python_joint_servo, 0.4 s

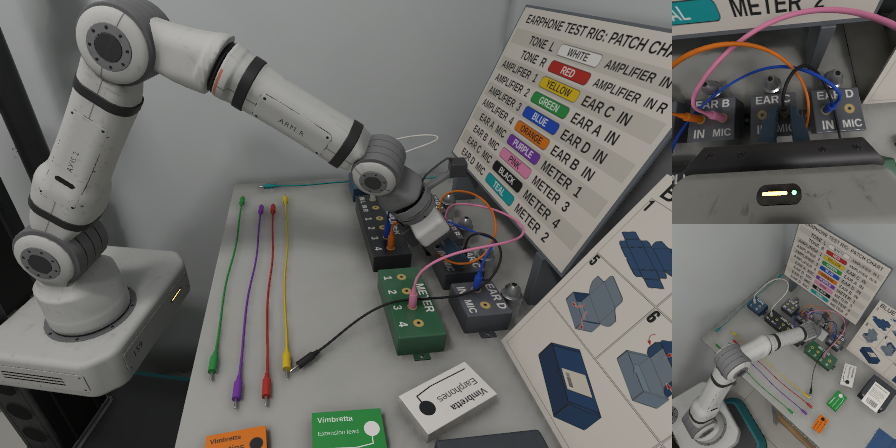R joints -3 28 94 21 20 -29, 752 63 859, 62 15 -77, 25 -97 1, 17. Torso joints 293. Camera 640 -533 1281, -14 84 -53, 99 15 -1
arm.servo_j([-0.054, 0.490, 1.647, 0.360, 0.340, -0.505])
arm.gripper.move(0.017)
torso.move(0.293)

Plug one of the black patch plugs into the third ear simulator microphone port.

arm.servo_j([-0.051, 0.476, 1.656, 0.363, 0.348, -0.509])
arm.gripper.move(0.020)
